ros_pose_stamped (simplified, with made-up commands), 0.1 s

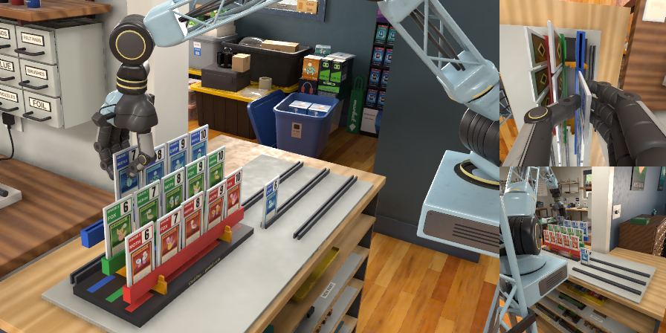R 761 435 279, 12 -2 -99, 99 -8 12, 0, tips 0 -12 175, 30 10 178, 0 10 178, -30 11 178. Base. Camera 92 1245 743, 39 -83 -40, -89 -45 5
pose: {position: {x: 0.7607, y: 0.4350, z: 0.2793}, orientation: {x: 0.735, y: 0.675, z: 0.037, w: 0.046}}
gripper: {position: 0.0000}
thumb: {thumb_x: 0.0000, thumb_y: -0.0124, thumb_z: 0.1747}
index: {index_x: 0.0303, index_y: 0.0099, index_z: 0.1776}
middle: {middle_x: 0.0000, middle_y: 0.0103, middle_z: 0.1780}
ring: {ring_x: -0.0303, ring_y: 0.0109, ring_z: 0.1778}
base: {forward: 0.0000, left: 0.0000, turn_left: 0.000}

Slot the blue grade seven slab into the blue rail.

pose: {position: {x: 0.7617, y: 0.4335, z: 0.2730}, orientation: {x: 0.735, y: 0.675, z: 0.036, w: 0.046}}
thumb: {thumb_x: 0.0000, thumb_y: 0.0136, thumb_z: 0.1606}
index: {index_x: 0.0303, index_y: -0.0061, index_z: 0.1705}
middle: {middle_x: 0.0000, middle_y: -0.0057, middle_z: 0.1709}
ring: {ring_x: -0.0303, ring_y: -0.0041, ring_z: 0.1714}
base: {forward: -0.0001, left: 0.0000, turn_left: 0.000}
